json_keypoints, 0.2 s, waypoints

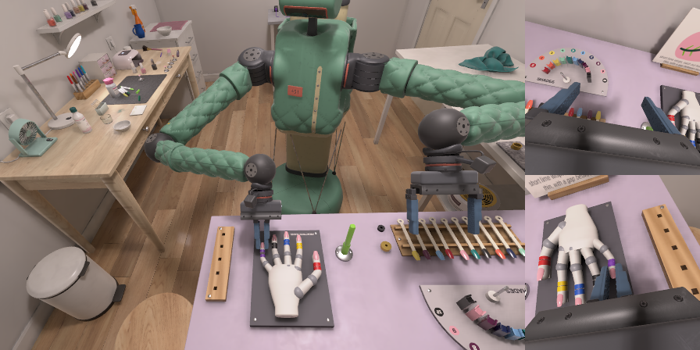R 821 -9 42, 66 16 -73, 23 -97 -1, 12. L 774 389 192, 68 16 -72, 24 -97 1, 110. Base. Camera 1156 131 675, -67 -24 -71, -27 96 -7
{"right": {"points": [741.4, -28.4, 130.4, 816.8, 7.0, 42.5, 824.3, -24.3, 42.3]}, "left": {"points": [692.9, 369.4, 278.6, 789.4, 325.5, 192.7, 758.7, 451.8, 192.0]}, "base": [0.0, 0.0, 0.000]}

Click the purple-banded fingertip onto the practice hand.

{"right": {"points": [739.2, -30.1, 114.1, 816.0, 0.0, 26.3, 820.9, -19.4, 26.3]}, "left": {"points": [692.9, 369.1, 278.7, 789.4, 325.3, 192.7, 758.7, 451.6, 192.1]}, "base": [-0.1, 0.0, -0.001]}
